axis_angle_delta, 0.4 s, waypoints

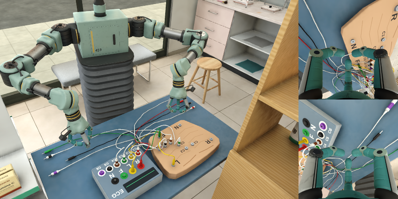R 576 -222 132, 19 15 -97, -94 -24 -22, 20, tips 0 -18 132, 15 9 133, -15 9 133. L 499 287 121, 24 -2 -97, 84 51 19, 20, tips 0 18 132, 16 -9 133, -16 -9 132. Base. Camera 1313 -240 929, -73 32 -61, 37 93 4

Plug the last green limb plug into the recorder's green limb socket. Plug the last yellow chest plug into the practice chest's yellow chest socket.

right position: -6.2 -6.2 -1.6; rotation: -0.71 0.01 0.70 30.9; gripper: 2.0; thumb: 0.0 -0.1 0.0; index: 0.0 0.0 0.0; middle: 0.0 0.0 0.0
left position: -10.8 4.8 -1.3; rotation: 0.53 0.61 -0.59 29.6; gripper: 2.0; thumb: 0.0 0.0 0.1; index: 0.0 0.0 0.0; middle: 0.0 0.0 0.0
base: 0.0 0.0 0.0
